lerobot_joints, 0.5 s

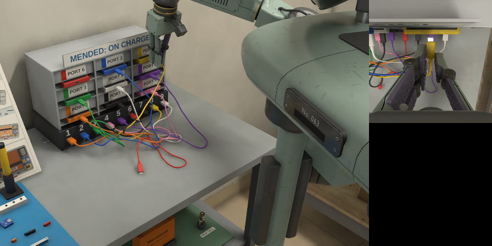R joints 32 111 -77 84 104 -95 33, 787 143 209, 17 8 -98, 38 -92 0, 12. Torso joints 616. Base. Camera -392 490 737, 80 -29 -52, -33 -94 2
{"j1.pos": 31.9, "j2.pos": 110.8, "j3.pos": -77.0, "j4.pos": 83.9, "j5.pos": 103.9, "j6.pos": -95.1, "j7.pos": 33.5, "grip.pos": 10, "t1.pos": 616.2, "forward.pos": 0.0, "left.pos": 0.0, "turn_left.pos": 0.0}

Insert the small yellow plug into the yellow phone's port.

{"j1.pos": 30.0, "j2.pos": 110.5, "j3.pos": -77.7, "j4.pos": 80.9, "j5.pos": 103.1, "j6.pos": -95.3, "j7.pos": 32.1, "grip.pos": 0, "t1.pos": 616.2, "forward.pos": 0.0, "left.pos": 0.0, "turn_left.pos": 0.0}
